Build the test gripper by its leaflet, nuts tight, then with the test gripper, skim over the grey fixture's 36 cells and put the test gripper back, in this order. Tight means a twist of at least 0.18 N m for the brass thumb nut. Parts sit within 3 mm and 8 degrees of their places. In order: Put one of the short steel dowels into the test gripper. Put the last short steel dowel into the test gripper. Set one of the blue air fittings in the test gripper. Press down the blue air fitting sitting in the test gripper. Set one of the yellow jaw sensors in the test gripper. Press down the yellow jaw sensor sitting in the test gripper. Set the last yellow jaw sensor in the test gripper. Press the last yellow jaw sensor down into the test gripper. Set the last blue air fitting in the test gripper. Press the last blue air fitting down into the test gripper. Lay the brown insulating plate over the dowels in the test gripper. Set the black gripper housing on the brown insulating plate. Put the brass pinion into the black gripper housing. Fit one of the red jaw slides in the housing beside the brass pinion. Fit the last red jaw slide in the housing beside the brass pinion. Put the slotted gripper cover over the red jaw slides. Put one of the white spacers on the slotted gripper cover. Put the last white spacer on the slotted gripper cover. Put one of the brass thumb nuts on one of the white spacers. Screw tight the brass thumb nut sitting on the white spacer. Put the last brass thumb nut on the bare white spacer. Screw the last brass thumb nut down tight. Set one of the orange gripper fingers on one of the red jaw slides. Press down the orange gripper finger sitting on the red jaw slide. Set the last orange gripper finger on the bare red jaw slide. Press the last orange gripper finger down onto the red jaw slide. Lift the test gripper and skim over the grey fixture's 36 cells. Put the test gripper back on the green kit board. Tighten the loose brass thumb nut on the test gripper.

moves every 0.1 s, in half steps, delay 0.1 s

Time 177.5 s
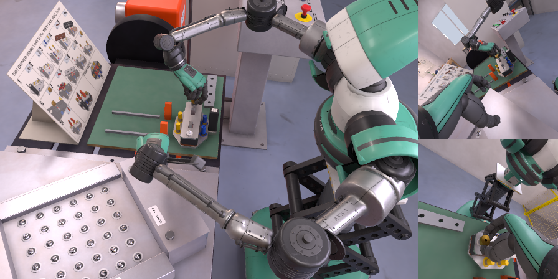C547 R506715497500600500587500451017t515528624i523561625m506558625r490543556l478542551e557654539 L485694410499598520502520402067t515494625i524412626m506412625r490460566l479461559e553659333

R501498501500604500500
R500498503499616499500e579498565
R499498504497618500500
R499500504499618501500
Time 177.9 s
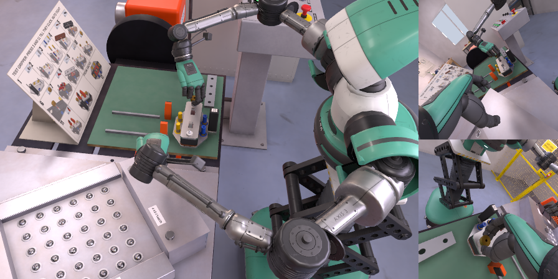C547 R505715497501600501529500404017t514528624i523561625m506559625r490543556l478542551e572653552 L485694410499598520502520402067t515494625i524412626m506412625r490460566l479461559e553659333

R500500503500616500500
R500498503499606501500e576498534
R500498503500594503500
R501498501500588503500
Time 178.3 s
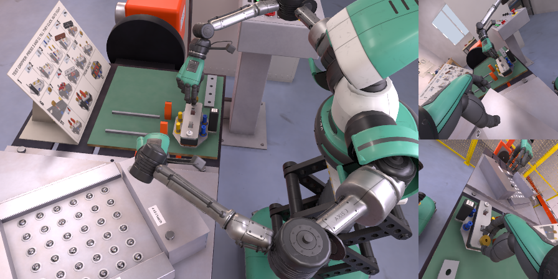C547 R505715498502600500450501413017t514529624i523561625m506559625r490543556l478542551e588654560 L485694410499598520502520402067t515494625i524412626m506412625r490460566l479461559e553658333

R501500501500586503500
R501500501500584500500
R500500500500586500500
R500500500501590501500e482508496 Le501500499
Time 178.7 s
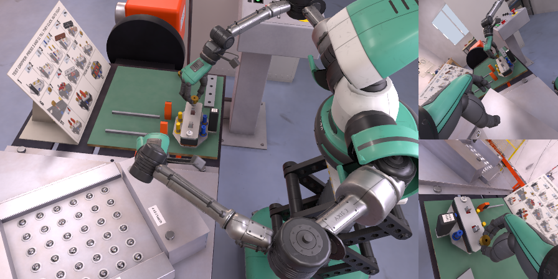C547 R505715498502600499409501459017t514528624i523561625m506559625r490543556l478542551e592654561 L485694410499598520502520402067t515494625i524412626m506412625r490460566l479461559e553659333

R501500501503596500500t504513496i499493498m500494498
R500500500501604499500
R500500500501608499500t503510497i499494498m500495498
R500500497503594500500t501504499i500498499m500499499
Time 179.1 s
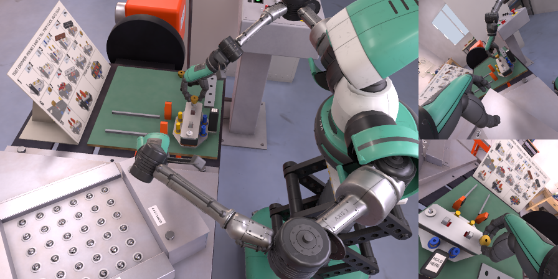C547 R505715499502600498405502531017t514528624i524561625m507558625r490543556l478542551e580654557 L485694410499598520502520402067t515494625i524412626m506412625r490460566l479461559e553658333

R500500497503570500500t499500500i500501500m500501500
R500498497503538500500t500499500i500502500m500502500
Rt501499500i500503500m500502500
Rt502498500i500503500m500502500
